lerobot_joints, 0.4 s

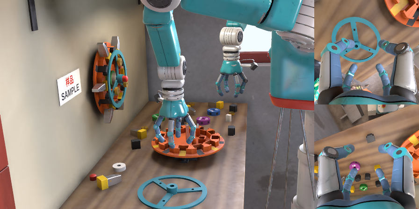R joints 100 60 -122 125 84 -48 40, 349 -249 169, -1 0 -100, 76 64 -1, 65, tips 0 -40 123, 39 0 123, 0 39 123, -39 0 123. L joints 104 47 -130 115 -88 38 0, 381 218 146, -1 -1 -100, 20 -98 1, 65, tips 0 39 124, 39 0 123, 0 -39 123, -39 0 123. Torso joints 577. Base. Camera -78 1233 592, 43 -85 -29, -90 -44 -5
{"right_j1.pos": 99.6, "right_j2.pos": 59.9, "right_j3.pos": -122.3, "right_j4.pos": 124.9, "right_j5.pos": 84.1, "right_j6.pos": -47.9, "right_j7.pos": 40.2, "right_grip.pos": 52, "right_thumb_x.pos": 0.0, "right_thumb_y.pos": -39.6, "right_thumb_z.pos": 122.8, "right_index_x.pos": 38.8, "right_index_y.pos": 0.0, "right_index_z.pos": 123.1, "right_middle_x.pos": 0.0, "right_middle_y.pos": 38.8, "right_middle_z.pos": 123.1, "right_ring_x.pos": -38.8, "right_ring_y.pos": 0.0, "right_ring_z.pos": 123.1, "left_j1.pos": 103.8, "left_j2.pos": 47.2, "left_j3.pos": -129.8, "left_j4.pos": 115.0, "left_j5.pos": -88.2, "left_j6.pos": 37.7, "left_j7.pos": 0.1, "left_grip.pos": 52, "left_thumb_x.pos": 0.0, "left_thumb_y.pos": 39.4, "left_thumb_z.pos": 123.6, "left_index_x.pos": 39.1, "left_index_y.pos": 0.0, "left_index_z.pos": 123.4, "left_middle_x.pos": 0.0, "left_middle_y.pos": -39.3, "left_middle_z.pos": 123.0, "left_ring_x.pos": -39.1, "left_ring_y.pos": 0.0, "left_ring_z.pos": 123.4, "t1.pos": 577.1, "forward.pos": 0.0, "left.pos": 0.0, "turn_left.pos": 0.0}

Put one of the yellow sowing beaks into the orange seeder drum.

{"right_j1.pos": 99.7, "right_j2.pos": 60.1, "right_j3.pos": -122.4, "right_j4.pos": 125.2, "right_j5.pos": 83.6, "right_j6.pos": -47.8, "right_j7.pos": 40.5, "right_grip.pos": 52, "right_thumb_x.pos": 0.0, "right_thumb_y.pos": -40.2, "right_thumb_z.pos": 123.0, "right_index_x.pos": 39.1, "right_index_y.pos": 0.0, "right_index_z.pos": 123.1, "right_middle_x.pos": 0.0, "right_middle_y.pos": 39.1, "right_middle_z.pos": 123.1, "right_ring_x.pos": -39.1, "right_ring_y.pos": 0.0, "right_ring_z.pos": 123.1, "left_j1.pos": 103.9, "left_j2.pos": 47.1, "left_j3.pos": -129.9, "left_j4.pos": 115.3, "left_j5.pos": -88.6, "left_j6.pos": 37.7, "left_j7.pos": 0.8, "left_grip.pos": 52, "left_thumb_x.pos": 0.0, "left_thumb_y.pos": 39.4, "left_thumb_z.pos": 123.6, "left_index_x.pos": 39.6, "left_index_y.pos": 0.0, "left_index_z.pos": 123.4, "left_middle_x.pos": 0.0, "left_middle_y.pos": -39.7, "left_middle_z.pos": 123.4, "left_ring_x.pos": -39.6, "left_ring_y.pos": 0.0, "left_ring_z.pos": 123.4, "t1.pos": 577.1, "forward.pos": 48.7, "left.pos": 1.6, "turn_left.pos": 8.6}
